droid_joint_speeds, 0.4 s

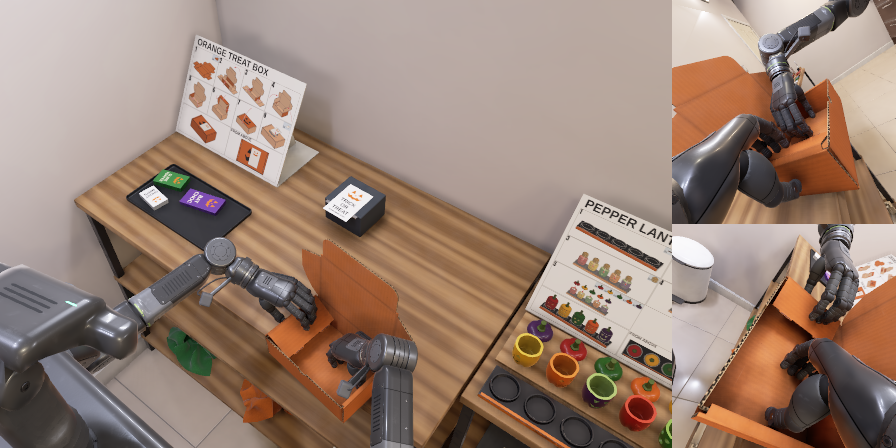R joints 36 14 -40 77 58 -71 -48, 473 -26 818, 1 0 -100, 19 98 0, 56, tips 15 12 125, 20 84 126, 4 82 125, -13 82 122, -27 85 109. L joints 26 24 -18 74 92 -72 -78, 485 127 856, 11 -48 -87, -19 85 -49, 47, tips 15 -17 124, 21 -78 126, 4 -79 125, -13 -78 122, -27 -78 109. Torso joints 359. Base. Camera -27 -389 1958, 53 42 -74, 61 -79 -1

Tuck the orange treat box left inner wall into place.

[0.00, 0.00, 0.00, 0.00, 0.00, 0.00, 0.00, 0.47, 0.000, 0.014, -0.003, 0.000, -0.020, -0.002, 0.001, -0.011, -0.003, 0.000, 0.000, 0.000, 0.000, 0.000, 0.000, 0.28, 0.02, -0.34, -0.01, -0.37, -0.17, 0.25, 0.75, -0.001, -0.009, -0.002, 0.000, 0.011, -0.002, 0.000, 0.011, -0.003, 0.000, 0.002, 0.000, 0.000, 0.008, 0.000, 0.000, 0.000, 0.000, 0.000]
